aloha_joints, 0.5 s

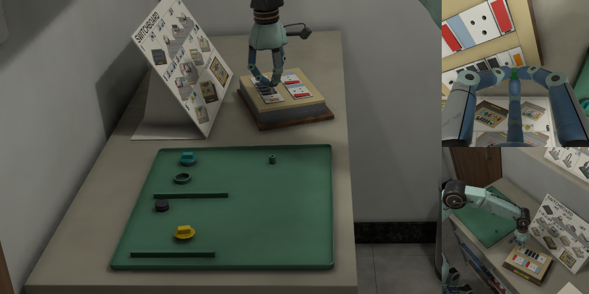R joints 38 33 86 6 55 -99, 430 -339 106, -1 0 -100, 52 85 0, 10, tips 0 -15 145, 10 5 145, -11 5 145. Torso joints 267. Base. Camera 293 1327 770, 15 -88 -45, -99 -12 -9
[0.656, 0.575, 1.494, 0.105, 0.968, -1.729, 0.07, 0.000, -0.015, 0.145, 0.010, 0.005, 0.145, -0.011, 0.005, 0.145, 0.267, 0.000, 0.000, 0.000]

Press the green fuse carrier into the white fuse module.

[0.672, 0.611, 1.459, 0.098, 0.963, -1.737, 0.00, 0.000, -0.004, 0.139, -0.004, -0.002, 0.136, 0.004, -0.002, 0.135, 0.267, 0.000, 0.000, 0.000]
